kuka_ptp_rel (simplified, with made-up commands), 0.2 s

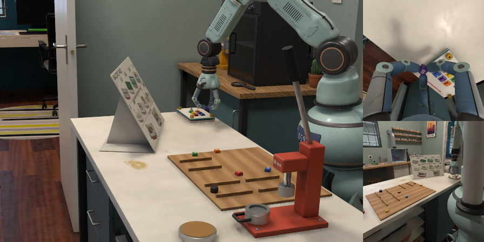R joints 51 38 103 10 35 13, 294 -390 63, -1 1 -100, 31 -95 -1, 18, tips 0 -17 132, 15 8 132, -15 8 132. Torso joints 285. Base. Camera 1094 1587 590, -32 -91 -26, -95 32 2

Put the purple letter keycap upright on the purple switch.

PTP_REL {A1 3.14, A2 3.91, A3 -7.99, A4 -0.24, A5 4.28, A6 -0.61}
GRIP(3.4)
